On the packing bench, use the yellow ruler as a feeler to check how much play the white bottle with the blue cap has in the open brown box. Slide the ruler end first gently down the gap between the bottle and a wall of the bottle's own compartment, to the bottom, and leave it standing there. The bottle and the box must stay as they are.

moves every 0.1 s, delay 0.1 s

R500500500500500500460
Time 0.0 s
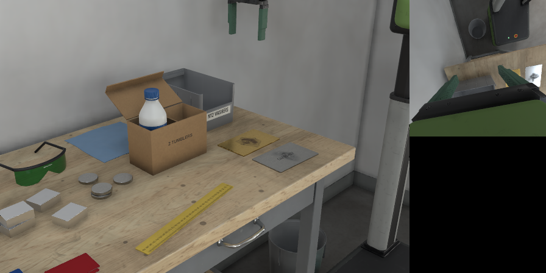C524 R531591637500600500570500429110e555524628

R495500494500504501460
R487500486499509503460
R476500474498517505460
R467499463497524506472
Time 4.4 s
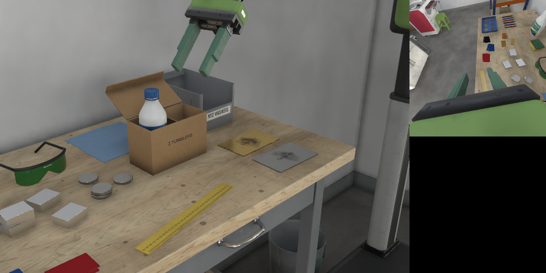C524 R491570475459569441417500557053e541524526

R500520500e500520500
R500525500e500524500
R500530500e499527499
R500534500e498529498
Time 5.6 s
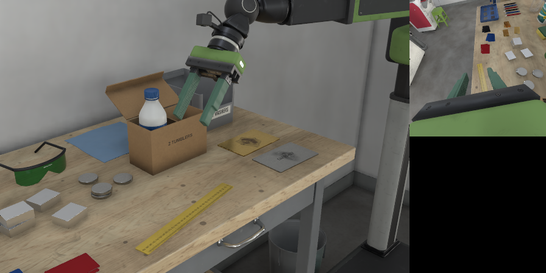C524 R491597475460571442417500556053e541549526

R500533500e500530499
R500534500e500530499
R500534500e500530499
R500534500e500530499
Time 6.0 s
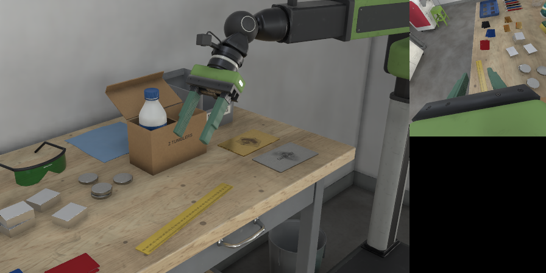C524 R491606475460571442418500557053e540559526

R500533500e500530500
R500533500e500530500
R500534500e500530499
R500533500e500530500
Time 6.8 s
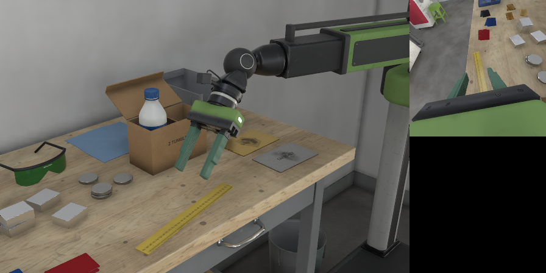C524 R491626475460571442417500556053e540579526

R500534500e500530499
R500533500e500530500
R500531500e501530501
R500527500e502530502
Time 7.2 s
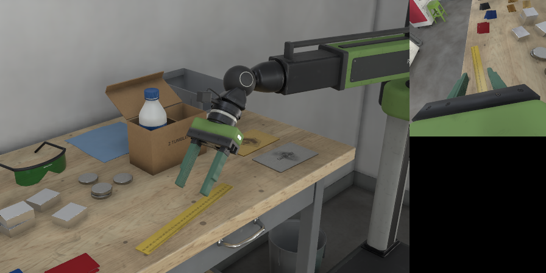C524 R491637475460571442418500557053e540589526

R500523500e502526502
R500517500e501519502
hold
hold
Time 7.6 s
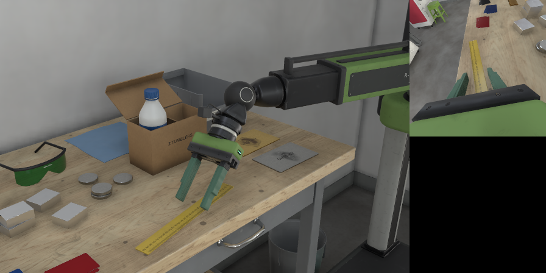C524 R491645475459569441417500556053e541598526

R500501500
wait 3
R500501500
R500502500
R500504500
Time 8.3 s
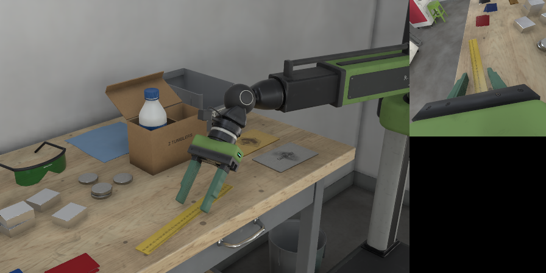C524 R491646475460570441417500556053e541599526

R500505500
R500505500
R500505500
R500505500
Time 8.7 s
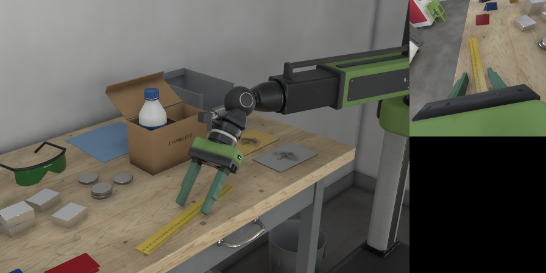C524 R491647475459569441417500556053e541600526

R500505500
R499504500
R500500500
hold
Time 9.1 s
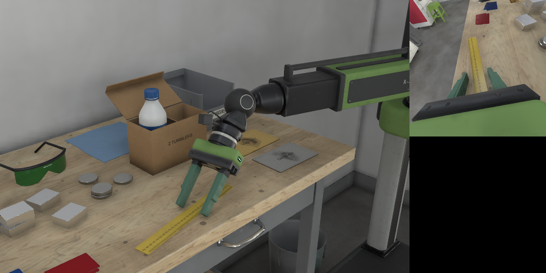C524 R491648475459569440418500557053e541602526

hold
hold
hold
R500500500500500500460
R500500500500500500460
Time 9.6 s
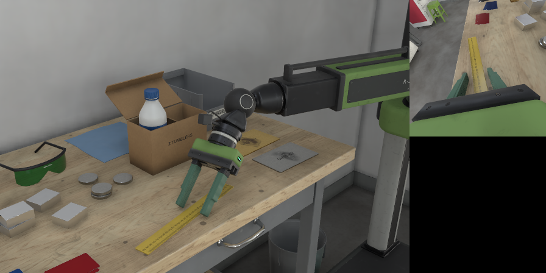C524 R491648475459569441417500557053e541601526

R500500500500500500460
R500500500500500500461
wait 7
R500497500
R500493500e500493500
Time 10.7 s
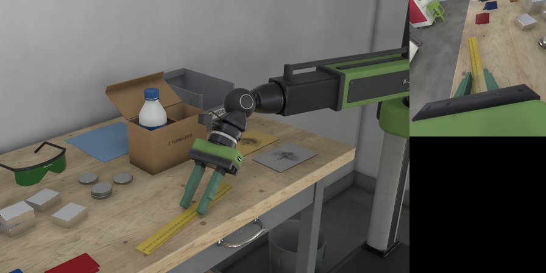C524 R491648475459569441417500557033e541601526

R500487500e500487500
R500482500e500482500
R500477500e500477500
R500472500e501474501
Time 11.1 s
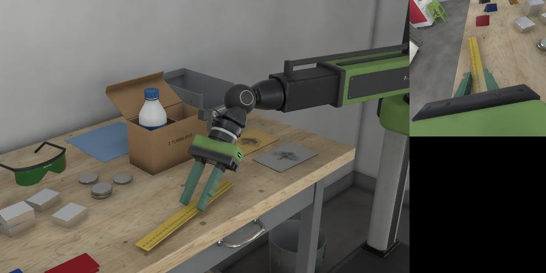C524 R492645475459569441417500556033e541598526

R500467500e501471502
R500464500e502470502
R500463500e502470503
R500465500e501470501
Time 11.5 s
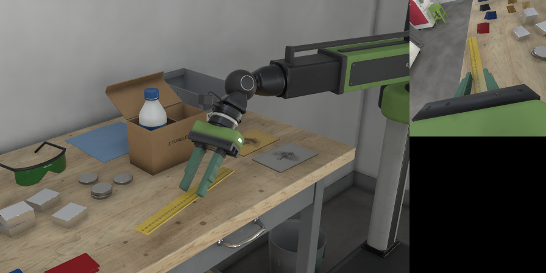C524 R492634475459569440417500557033e542587527

R500465500e501470501
R500466500e500470500
R500467500e500470500
R500467500e500470500
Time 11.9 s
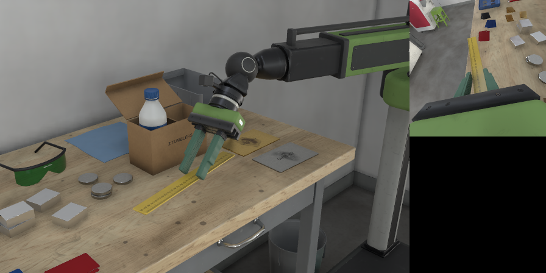C524 R492625476459568439417500557033e542579527

R500467499e500470500
R500467499e500470500
R500467500e500470500
R500467500e500470501
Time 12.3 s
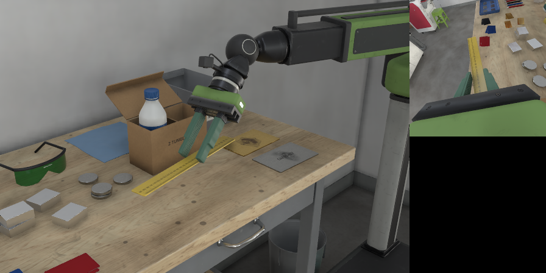C524 R492615475459568440417500556033e542569527

R499466500e500470501
R499466500e500470501
R500467500e500470500
R500466500e501470501
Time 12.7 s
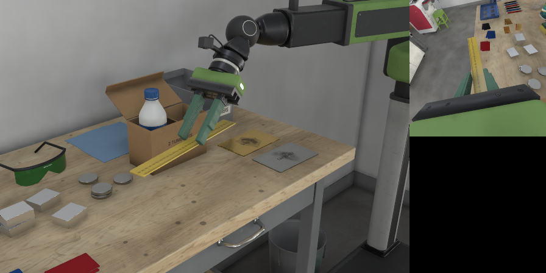C524 R491605475459568440417500556033e541559527

R500466500e501470501
R500466500e501470501
R500467500e500470500
R500466500e501470501
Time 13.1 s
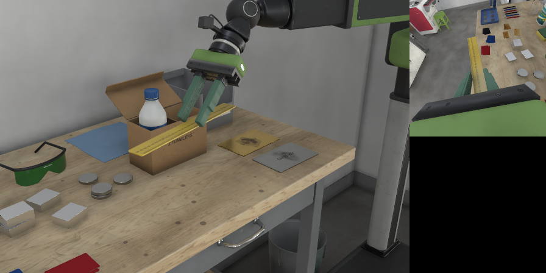C524 R491595475459568439417500556033e542549527

R500467500e500470500
R500466500e501470501
R500466500e500470500
R500467500e500470500
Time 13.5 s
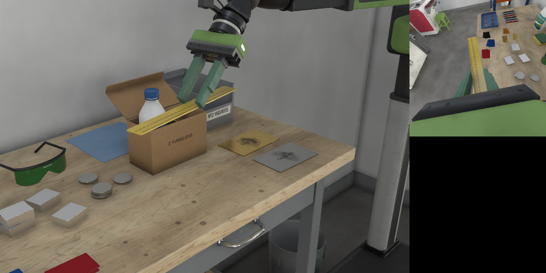C524 R491585475459568440417500556033e542539527

R500469500e499470499
R500473500e498470497
R500478499e498475497
R500484499e499483498
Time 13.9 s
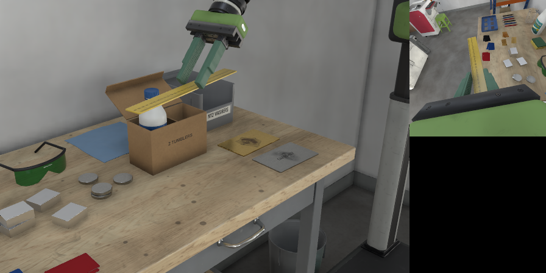C524 R491575476459569440417500556033e541529527

hold
R500496500
hold
hold
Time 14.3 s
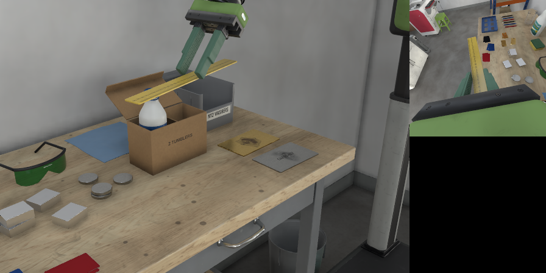C524 R492571475459569441417500556033e541525526

R498500505503496504500
R496500511506492508500
R493500520510486513500
R492500527513481517500
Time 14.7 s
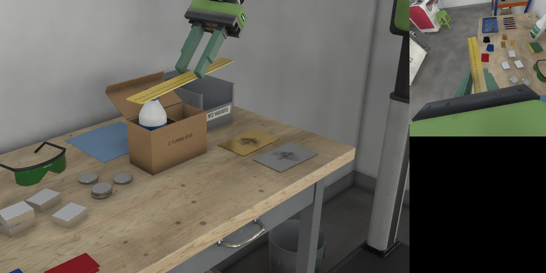C524 R491571477459569441415494552033e541525527

R491500533515478520500
R490500536517476522500
R491500539518476523500
R491501540519475524500
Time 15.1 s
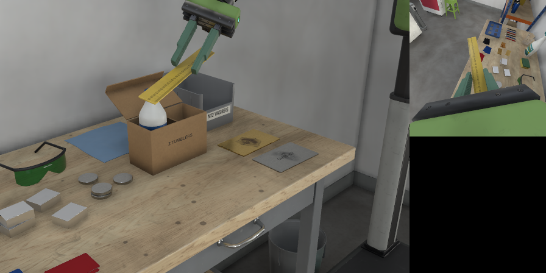C524 R488572488457569442410467527033e540525535

R492501541520475524500
R493501542520475523500
R494501542520475523500
R494500542520475522500
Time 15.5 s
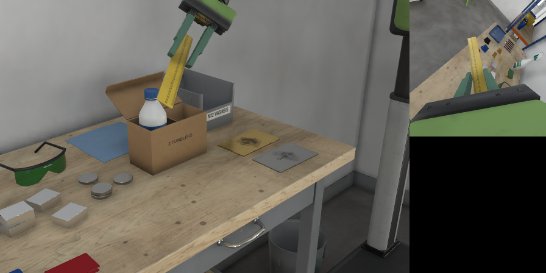C524 R485572501455570445419442493033e539525544

R495500541520475522500
R496500540520475522500
R496501539520474522500
R496501538521474522500
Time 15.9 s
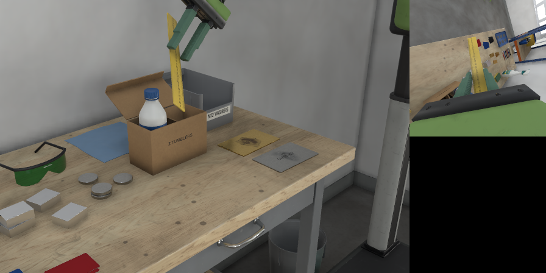C524 R484572514453570447442430459033e540525555

R496501536521474522500
R497501535521475521500
R497501532521474521500
R496501531521474521500
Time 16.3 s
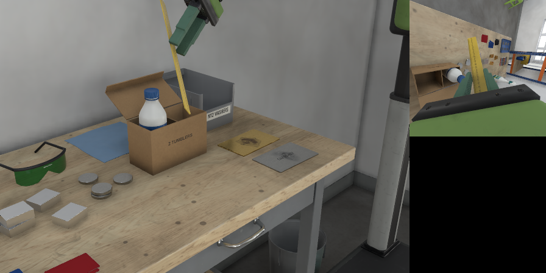C524 R483572526451570449475432431033e540525563

R495501528521474520500
R495501526521474520500
R495501523520473520500
R494501520520473520500
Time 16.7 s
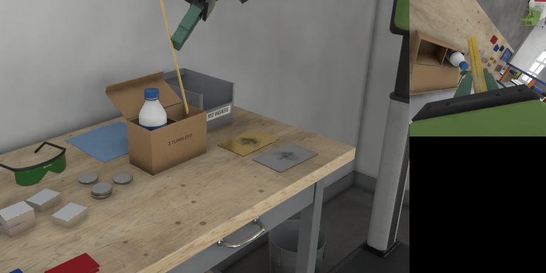C524 R481572535449571451512449415033e540525570

R492501517520473519500
R491500514521473519500
R490500510520474518500
R490500507518475517500
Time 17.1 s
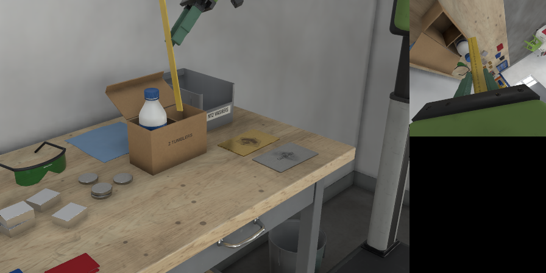C524 R479572540449571451547475415033e538525575

R490500504515479514500
R492500502511483511500
R495500501507490507500
hold
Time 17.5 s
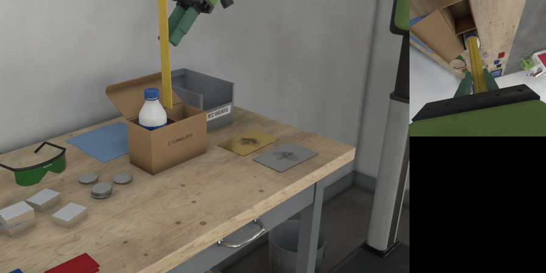C524 R476572542450571451567497426033e535525576

R499500500501498502500
hold
hold
hold
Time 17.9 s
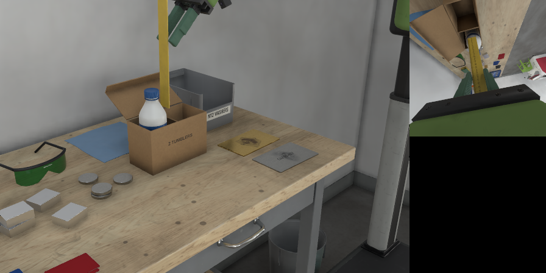C524 R475572542449570450570500428033e534525577

R500501500
R500506500e500506500
R500514500e500514500
R500523500e500522499
R500531500e498527498
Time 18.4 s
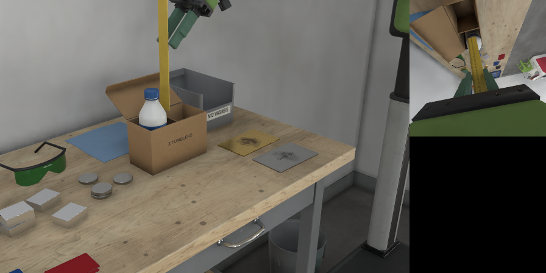C524 R475576542449571450570500428033e534528577

R500536500e497530497
R500536499e497530497
R500536500e498530498
R500535500e499530499
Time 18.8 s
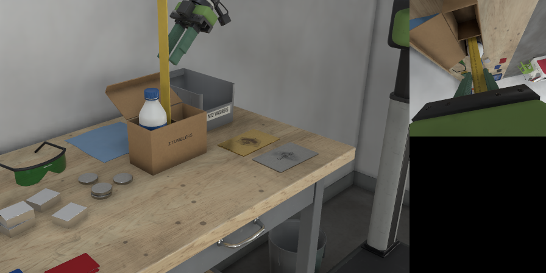C524 R475585541450572451570500428033e534536576

R500534500e499530499
R500533500e499530499
R500533500e500530500
R500533500e500530500
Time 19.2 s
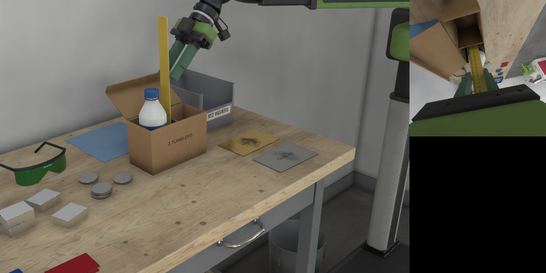C524 R475596541450572451570500428033e534548576

R500531500e500530501
R500526500e502530502
R500519500e502522502
R500510500e501512501
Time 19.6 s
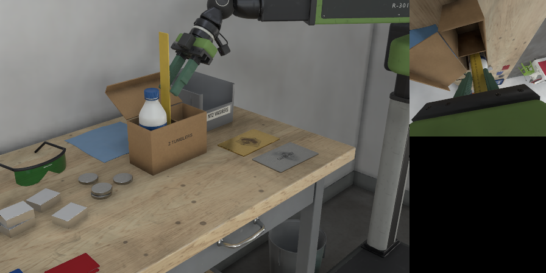C524 R475605542449571451570500428033e534558577

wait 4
R500501500
R500502500
R500503500
R500504500
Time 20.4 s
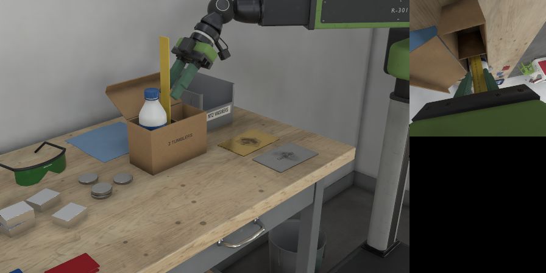C524 R475606542449571451570500428033e534559577

R500505500
R500506500
R500505500
R500504500
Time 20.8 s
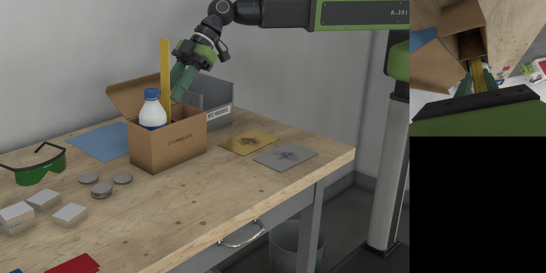C524 R475608542449570450570500428033e534560577

R500503500
hold
hold
R500500500
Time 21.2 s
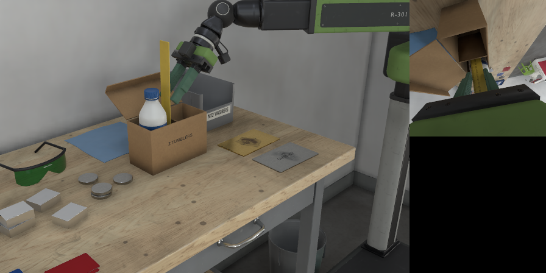C524 R475609542449570450570500428033e534561577

hold
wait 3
R500500500500500500527
hold
hold
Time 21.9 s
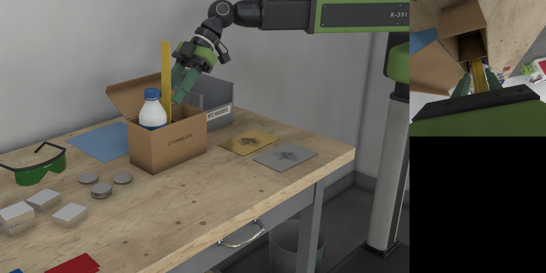C524 R475609542449570450570500428049e534561577

hold
R503500503
R511500510
R520500520
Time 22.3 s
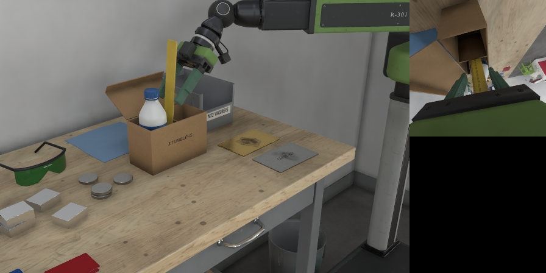C524 R476609543449570450570500428060e535561578

R529500529
R535500534
R538500537
R538500536
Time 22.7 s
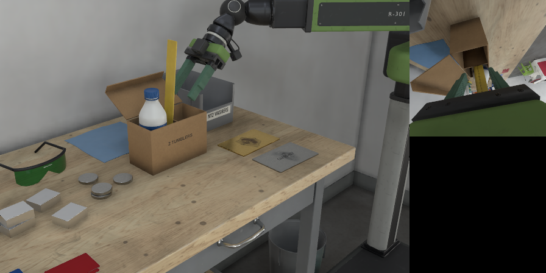C524 R485608551449570450570500428060e542561584

R535501533
R528501527
R517501517
hold
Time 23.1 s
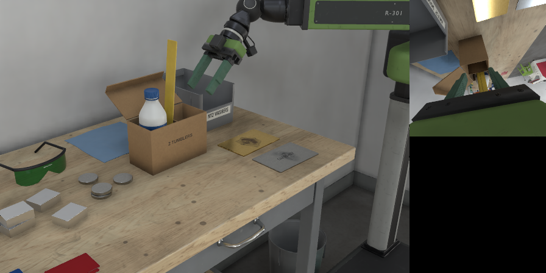C524 R496608562449570450570500428060e555561594

hold
hold
R500500500
hold
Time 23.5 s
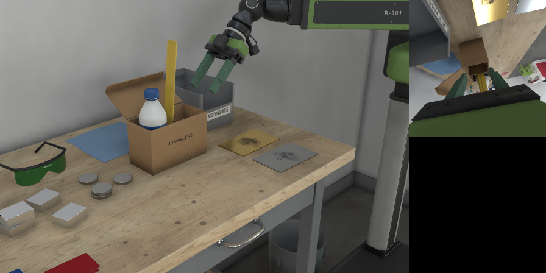C524 R497609563449570450570500428060e556561594

hold
hold
hold
hold
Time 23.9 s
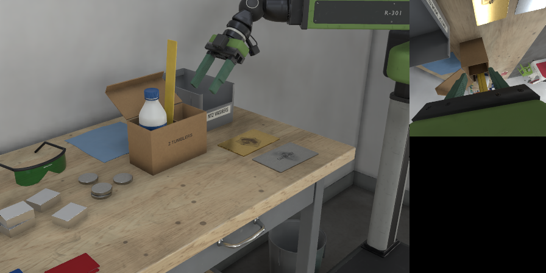C524 R497609563449570450570500428060e556561594

hold
hold
hold
hold
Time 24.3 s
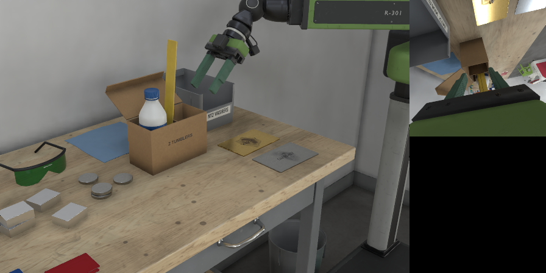C524 R497609563449570450570500428060e556561594

done
